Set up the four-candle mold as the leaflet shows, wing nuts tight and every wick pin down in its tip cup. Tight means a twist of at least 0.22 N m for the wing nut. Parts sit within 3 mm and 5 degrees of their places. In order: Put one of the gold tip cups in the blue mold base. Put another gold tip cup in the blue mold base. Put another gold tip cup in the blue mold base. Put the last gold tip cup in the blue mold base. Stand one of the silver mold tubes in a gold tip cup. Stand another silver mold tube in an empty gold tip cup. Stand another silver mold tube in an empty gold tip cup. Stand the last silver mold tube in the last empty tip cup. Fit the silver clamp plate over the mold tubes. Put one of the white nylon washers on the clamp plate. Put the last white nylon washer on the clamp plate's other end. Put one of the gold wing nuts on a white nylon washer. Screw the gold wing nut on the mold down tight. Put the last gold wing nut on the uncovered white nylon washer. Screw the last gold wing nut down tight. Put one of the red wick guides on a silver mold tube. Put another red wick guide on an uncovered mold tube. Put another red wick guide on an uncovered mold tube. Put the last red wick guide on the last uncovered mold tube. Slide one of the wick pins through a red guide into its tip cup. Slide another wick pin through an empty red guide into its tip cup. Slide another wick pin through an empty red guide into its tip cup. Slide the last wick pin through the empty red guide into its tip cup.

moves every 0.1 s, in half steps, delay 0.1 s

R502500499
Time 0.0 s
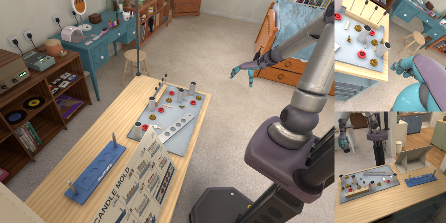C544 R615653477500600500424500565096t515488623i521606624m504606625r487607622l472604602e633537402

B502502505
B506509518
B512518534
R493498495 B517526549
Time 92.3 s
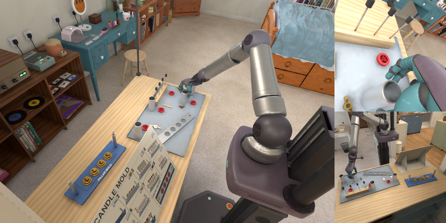C544 R544701500500600500444500583053t515512624i524581626m506581625r490540566l479539559e594580435

Ri500495500m500495500
Rt500504500i500495500m500495500
Rt500504500i500494500m500495500
Rt500504500i500494500m500495500
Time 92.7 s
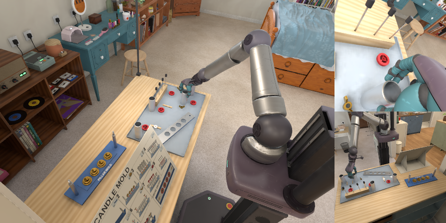C544 R544701500500600500444500583040t515519624i524574626m506574625r490540566l479539559e594580435

Rt500504500i500494500m500495500
Rt500499500i500499500m500496500
Rt500502500i500498500m499500500
Rt501508498i499496499m500498499r500500499l500500499
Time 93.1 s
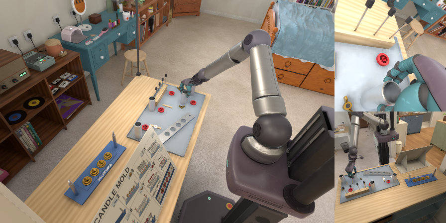C544 R544700500500600500444500583035t515520625i524570626m506570625r490540566l479539559e594580435

Rt501515497i499493498m500496498r500500497l500500497
Rt501517496i499491498m500493498
Ri499491498r500500497
Ri499491498m500493498r500500497l501501498
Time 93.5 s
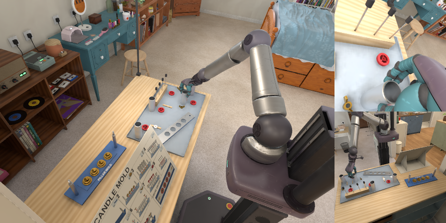C544 R544701500500600500444500583033t515522624i524570626m506570625r490540563l479539557e594580435

Rl501501498
Rr500500497l501501498
Rr500501497l500500498
hold
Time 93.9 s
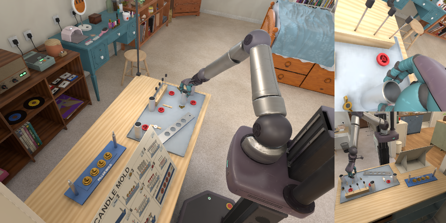C544 R544701500500600500444500583032t515522624i524570626m506570625r490540560l479540554e594580435

Rr500501497l500500498
R501482496e533500501
R499452496500498500500e575496498
R487430480500492502500r500501499l500501499e579482488
